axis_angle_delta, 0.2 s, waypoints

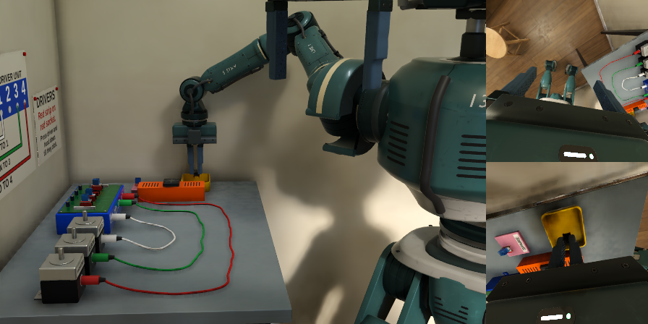R 20 -684 55, -1 0 -100, -72 69 1, 10. L 447 4 382, 0 0 -100, 0 -100 0, 110. Base. Camera 923 340 438, -70 -66 -26, -69 73 0

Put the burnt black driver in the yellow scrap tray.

right position: 0.0 0.0 -1.8; rotation: -0.98 0.20 0.09 0.1; gripper: 0.0
left position: 0.0 0.0 0.0
base: 0.0 0.0 0.0
